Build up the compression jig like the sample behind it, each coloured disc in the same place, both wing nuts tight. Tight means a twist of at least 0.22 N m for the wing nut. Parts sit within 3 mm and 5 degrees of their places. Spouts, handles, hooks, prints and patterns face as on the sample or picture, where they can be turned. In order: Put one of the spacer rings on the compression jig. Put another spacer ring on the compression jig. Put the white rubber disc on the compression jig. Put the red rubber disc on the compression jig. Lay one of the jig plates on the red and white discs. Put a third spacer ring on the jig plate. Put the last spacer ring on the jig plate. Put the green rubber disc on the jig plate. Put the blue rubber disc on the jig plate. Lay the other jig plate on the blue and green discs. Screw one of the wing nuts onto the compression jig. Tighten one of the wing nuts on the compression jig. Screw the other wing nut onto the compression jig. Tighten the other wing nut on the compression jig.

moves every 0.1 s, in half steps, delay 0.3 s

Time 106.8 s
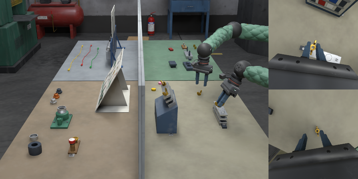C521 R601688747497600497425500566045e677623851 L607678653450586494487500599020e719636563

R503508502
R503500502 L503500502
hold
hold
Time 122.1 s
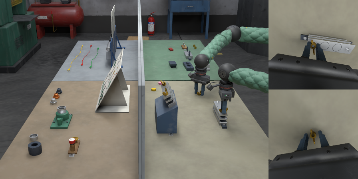C521 R601704751500600500427500569036e677629851 L613688654500600500514500599019e709633570

L503496502500540500500
L503496502500526500500
L503496502500520500500
L502496504500520500500
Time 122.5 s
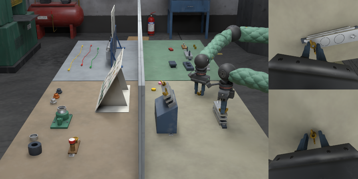C521 R601704751500600500427500569036e677629851 L613688654500600499546500589020e709633570

L503496502500494500500
hold
hold
hold
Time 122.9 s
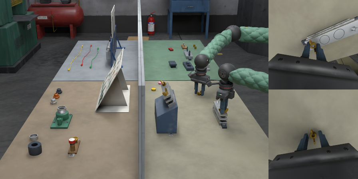C521 R601704751500600500427500569036e677629851 L613688654500600500563500578020e709633570

hold
R503496502500500500473 L503496502500500500540
L503496502500500500540
L503496502500500500540
R502498501 L503496502500500500535
hold
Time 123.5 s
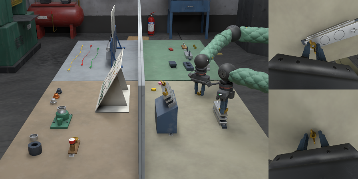C521 R601704751500600500427500569036e677629851 L613688654500600500559500581020e709633570

hold
hold
hold
L502494501
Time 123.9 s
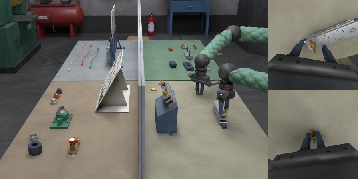C521 R601704751500600500427500569020e677629851 L613688654500600500559500581065e709633570

L502486501
R502490501 L502472501
R502478501 L502454501
R504460493500502500500 L502442494501494503500
R508444477500508500500 L500442481505482510500
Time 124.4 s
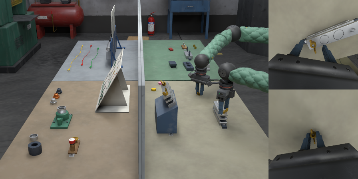C521 R601704751500600500427500569020e677629851 L613687654500600500559500581065e709633570

R514438452500516500500 L500454467509474515500
R519446427500522500500 L500470460508472517500
R520456410500526500500 L496480455508470517500
R520464406500528500500 L496486455507470519500
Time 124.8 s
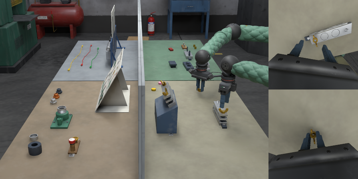C521 R601695747500600500430500572020e676625850 L613676650495600502552501586065e711630568

R519470408500526500500 L495488456507472519500e537500476
R520470406499526502500 L497488457506470520500
R521468404499528502500 L497488453503470521500
R523468405498528499500e483492408 L498490451501472520500
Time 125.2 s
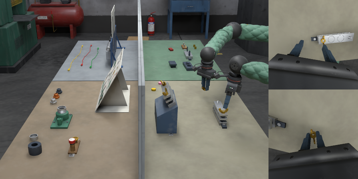C521 R605687728500600500446500584020e672621838 L611673640481598506531501595065e721630562

R523472405498528499500e485488402 L497490450501470520500
R523476403500528500500e489494400 L497490450501470520500
R521486409499524502500 L497492450500470522500
R518500424499520502500 L498490448499470521500
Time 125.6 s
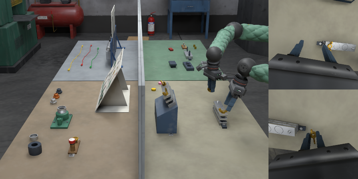C521 R609681707501600499464501593020e669617822 L610671630466594502509501600065e731630556

R512512448500514500500 L498488451497470519500
R507520474 L498488451494470520500
R504518493 L499490450495472518500
R503508502 L499492454495474516500
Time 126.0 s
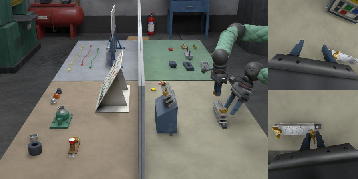C521 R613680688500600500480500598020e667615805 L609670618453588493487501599065e739631552

L500490460496480514500
L503492466497488508500
L504494476498494503500
L502496489
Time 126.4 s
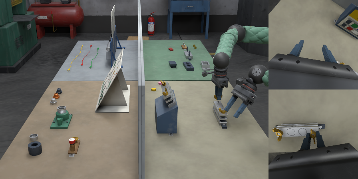C521 R613683686500600500482500598020e667618801 L608669608444581480467501594065e745631550

hold
hold
hold
hold
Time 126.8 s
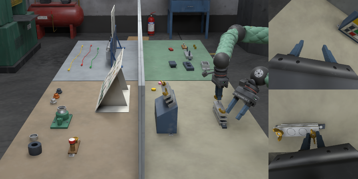C521 R613683685500600500482500598020e667618801 L608668603443579477463501593065e747631549

hold
L503494502
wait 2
L502496504
hold
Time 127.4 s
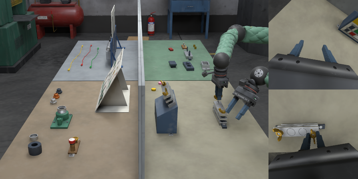C521 R613683685500600500482500598020e667618801 L608668603443579477463501593065e747631549

R503498502
R503502502
R505506503
R505506503
R503506502
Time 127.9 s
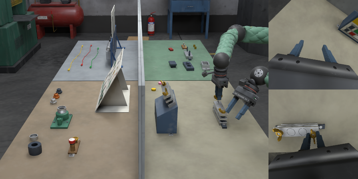C521 R613684686500600500482500598020e667618801 L608668603443579477463501593065e747631549

R502504501
R502504501
R503504502
R503504502500504500500
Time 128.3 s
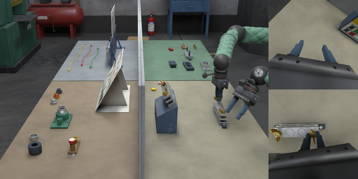C521 R614685686500600500482500598020e667619801 L608668603443579477463501593065e747631549

R503500502500536500500
R503502502500578500500
R503502502500602500500
R503502502500608500500
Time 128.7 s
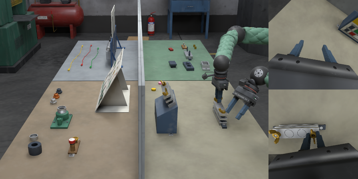C521 R614687686500600500483500598020e667619801 L608668603443579477463501593065e747631549

R503502502500606500500
R502502501498608499500
R502502501498606499500
R502502501500606500500
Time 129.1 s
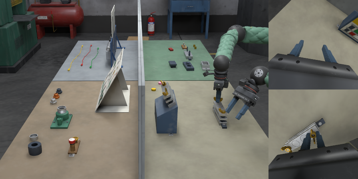C521 R614687685500600500538500592020e667618801 L608668603443579477463501593065e747631549

R502502501500574500500
R503502502500530500500
hold
R502502504500502500500
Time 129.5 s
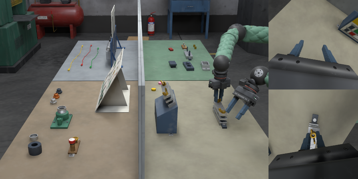C521 R614687685500600499596500528020e667616800 L608668603443579477463501593065e747631549

R503496502500500500500
hold
hold
hold
R503496502500500500530
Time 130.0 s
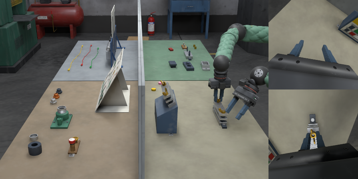C521 R614687685500600499599500515020e667616801 L608668603443579477463501593065e747631549

hold
hold
hold
hold
R496490502
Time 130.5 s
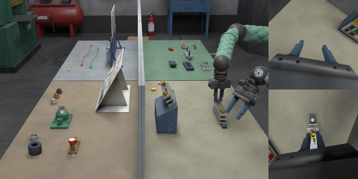C521 R614687685500600499599500515028e667616801 L608668603443579477463501593065e747631549

R487480501
R485478490500496500500
R493488474500486500500
R491496466500480500500
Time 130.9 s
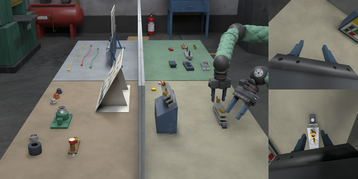C521 R613687685500600500599500515050e667615801 L608668603443579477463501593065e747631549

R481496471499480502500
R476496482499480502500
R472496496499478502500
R471496508500478500500
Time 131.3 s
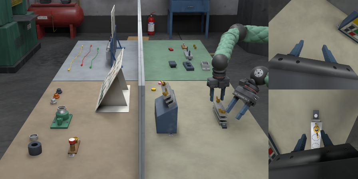C521 R610684681501600500597499524050e667615794 L608668603443579477463501593065e747631549

R475498517500480500500
R485498526499480502500
R497498534499478502500
R512496534502478501500
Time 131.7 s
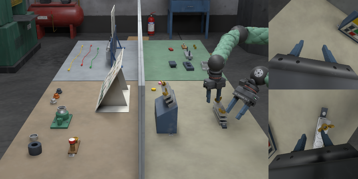C521 R604684679501600500592500539050e667617789 L608668603443579477463501593065e747631549

R525496528502478501500
R532496516500480500500
R538498508500480500500
R539498494500478500500
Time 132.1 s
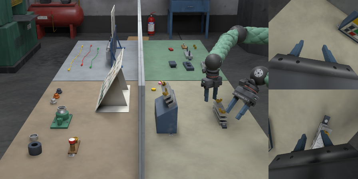C521 R602684683500600499586500551050e667617795 L608668603443579477463501593065e747631549

R538498482500478500500
R531496470500478500500
R521496464500478500500
R507496464500480500500
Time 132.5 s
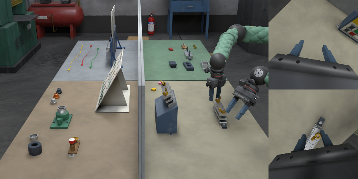C521 R610684685500600499576501565049e667617800 L608668603443579477463501593065e747631549

R495498468500480500500
R485498476500480500500
R475498484498480499500
R472498496498480499500
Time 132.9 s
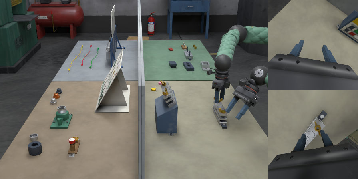C521 R613684678500600500564500577050e667617794 L608668603443579477463501593065e747631549

R473496509499478502500
R481496521499480502500
R490496530499480502500
R502496534499478502500
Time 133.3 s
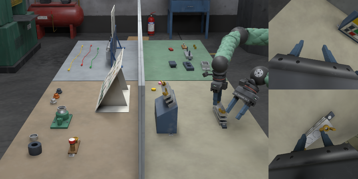C521 R609685674501600500551500586050e667619788 L608668603443579477463501593065e747631549

R513496535500478500500
R526496529502478501500
R535498523502480501500
R542498508500480500500
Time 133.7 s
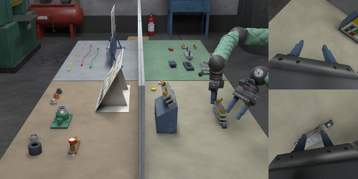C521 R606685679500600499537501593049e667619792 L608668603443579477463501593065e747631549

R543496497500478500500
R539496485501478498500
R531496475501480498500
R518498469500480500500
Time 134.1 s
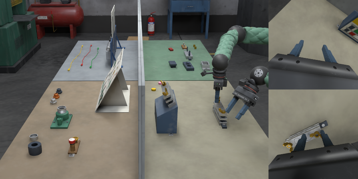C521 R612685683500600499522501597050e667618799 L608668603443579477463501593065e747631549

R505498467500480500500
R493498470500480500500
R486498474498478499500
R479498489497478501500
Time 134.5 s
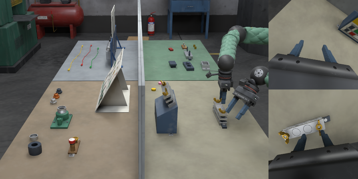C521 R618685678500600500506500600050e667618796 L608668603443579477463501593065e747631549

R475496503499480502500
R475496517499480502500
R480496527500480500500
R492496535500478500500
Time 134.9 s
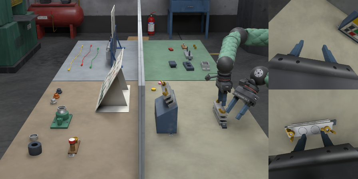C521 R615685673501600500490500600050e667620789 L608668603443579477463501593065e747631549

R504496538499478502500
R514498538499478502500
R526498533500480500500
R536496521500480500500
